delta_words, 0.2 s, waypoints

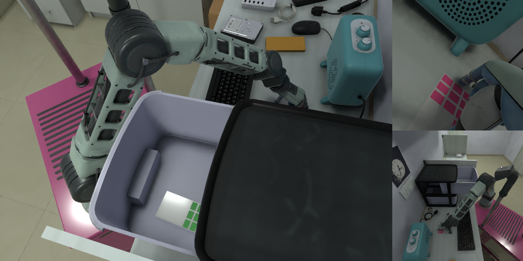R 238 900 593, 1 100 0, 96 -1 -29, 61, tips 13 -11 103, 13 89 104, 5 37 63, -8 34 56, -18 33 50. Camera 910, -9 87 49, 99 10 0

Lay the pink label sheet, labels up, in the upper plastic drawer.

R down 2 close 1t500500500i501500500m500499501r500500499l500500500
